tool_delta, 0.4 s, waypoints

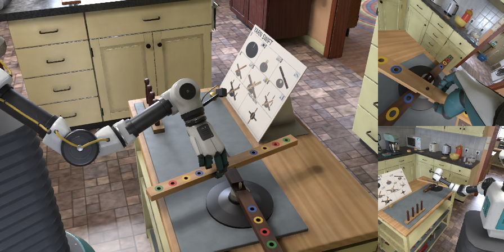R 46 723 886, 6 100 4, 47 0 -88, 28, tips 14 25 124, 24 68 126, 6 68 125, -10 42 56, -22 42 51. Base. Camera 841, -2 55 84, 100 3 0

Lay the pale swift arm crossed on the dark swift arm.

R506547497497500525485t504531489i498482495m500484494r500500500l501499501 B500500500
